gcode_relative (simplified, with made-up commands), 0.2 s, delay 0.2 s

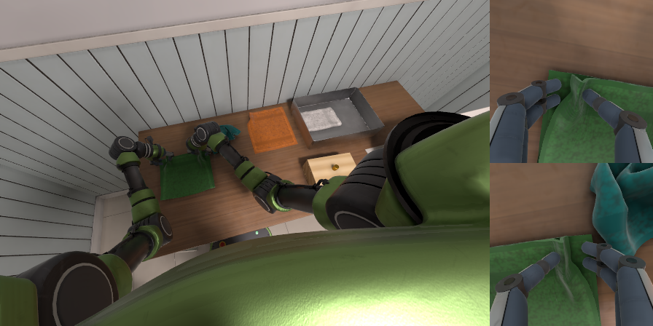R 578 61 37, 18 -1 -98, -13 -99 -1, 29, tips 0 -24 146, 12 22 147, -12 22 147. L 592 247 35, 17 -1 -98, 2 -100 2, 28, tips 0 24 146, 12 -22 147, -12 -22 147. Base. Camera 93 -17 835, 41 -13 -90, -31 -95 0

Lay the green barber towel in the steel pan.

T1 G91 G1 X-0.1 Y-2.2 Z0.4 A0.0 B0.0 C0.0 S41.7
T2 G91 G1 X0.8 Y1.7 Z0.0 A0.0 B0.0 C0.0 S41.9
